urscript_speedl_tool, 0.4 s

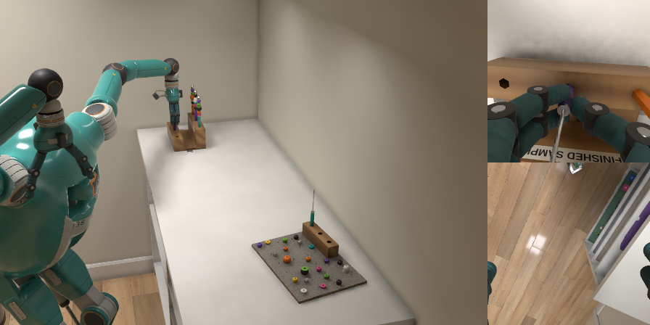R -428 607 1170, -1 100 0, 70 0 72, 126, tips 0 -75 146, 12 74 147, -12 74 147. L -295 877 2258, 3 100 -8, -25 8 97, 0, tips 0 9 144, 12 -7 146, -12 -7 146. Base. Camera 1772, 0 43 90, 100 0 0

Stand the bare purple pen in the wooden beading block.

speedl(in_tool([0.000, 0.000, 0.000, 0.00, 0.00, 0.00]), a=5) # right
rq_move(0) # right
set_thumb([0.000, 0.000, 0.000]) # right
set_index([0.000, 0.000, 0.000]) # right
set_middle([0.000, 0.000, 0.000]) # right
speedl(in_tool([0.000, 0.000, 0.000, 0.00, 0.00, 0.00]), a=5) # left
rq_move(234) # left
set_thumb([0.000, 0.021, 0.002]) # left
set_index([0.000, -0.027, 0.001]) # left
set_middle([0.000, -0.024, 0.001]) # left
set_base([0.000, 0.000, 0.000])
